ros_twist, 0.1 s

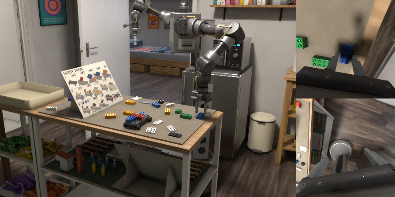R 404 -215 352, 0 0 -100, 0 -100 0, 110. L 11 600 46, 0 0 -100, -87 50 0, 40. Base. Camera 365 2262 637, -3 -96 -29, -100 3 0

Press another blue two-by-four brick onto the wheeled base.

right_twist: {linear: {x: 0.000, y: 0.000, z: 0.000}, angular: {x: 0.00, y: 0.00, z: 0.00}}
right_gripper: {position: 0.110}
left_twist: {linear: {x: -0.001, y: 0.002, z: -0.008}, angular: {x: 0.00, y: 0.00, z: 0.00}}
left_gripper: {position: 0.040}
cmd_vel: {linear: {x: 0.000, y: 0.000}, angular: {z: 0.00}}
